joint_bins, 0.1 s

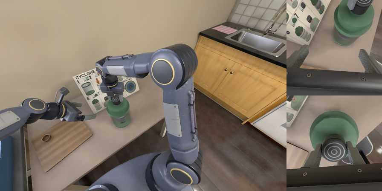R joints -34 36 -12 86 -12 67 61, 479 -50 237, 0 0 -100, -53 -85 0, 51. L joints 27 16 35 114 6 32 -63, 457 113 247, 31 -54 -78, -86 -50 0, 110. Torso joints 498. Base. Camera 44 -30 748, 59 -26 -76, -40 -92 0

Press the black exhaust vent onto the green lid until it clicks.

131 129 131 130 126 126 130 89 128 128 128 128 128 128 128 255 128 128 128 128
